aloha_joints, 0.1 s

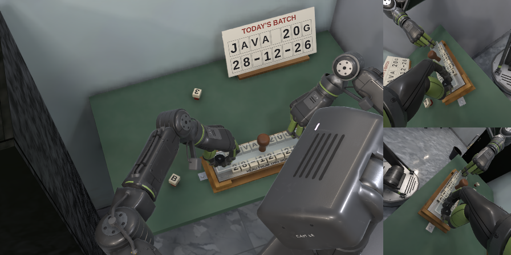R joints -22 49 31 109 89 -93 -67, 288 -405 65, -2 -1 -100, 36 93 -2, 19, tips 13 29 124, 23 61 124, 6 65 125, -10 40 63, -21 39 56. L joints 70 -7 -86 60 102 -65 -62, 400 -186 65, 0 -1 -100, 51 86 0, 12, tips 15 -34 123, 23 -54 123, 8 -67 125, -10 -43 56, -22 -42 51. Torso joints 433. Base. Camera -29 304 1130, 43 -40 -81, -73 -68 -5
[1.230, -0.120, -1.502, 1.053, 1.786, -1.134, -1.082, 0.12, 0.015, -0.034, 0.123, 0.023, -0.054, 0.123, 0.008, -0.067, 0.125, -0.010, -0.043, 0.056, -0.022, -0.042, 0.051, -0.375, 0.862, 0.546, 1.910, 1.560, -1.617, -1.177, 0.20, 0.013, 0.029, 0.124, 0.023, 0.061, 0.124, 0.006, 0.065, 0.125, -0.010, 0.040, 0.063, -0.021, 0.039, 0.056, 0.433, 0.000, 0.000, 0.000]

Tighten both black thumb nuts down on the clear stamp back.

[1.234, -0.128, -1.500, 1.035, 1.788, -1.139, -1.094, 0.00, 0.007, -0.056, 0.113, 0.023, -0.057, 0.124, 0.006, -0.049, 0.118, -0.010, -0.043, 0.056, -0.022, -0.042, 0.050, -0.460, 0.747, 0.655, 2.041, 1.407, -1.497, -0.872, 0.03, 0.019, 0.064, 0.109, 0.022, 0.047, 0.119, 0.005, 0.045, 0.116, -0.010, 0.040, 0.060, -0.021, 0.040, 0.054, 0.433, 0.000, 0.000, 0.000]
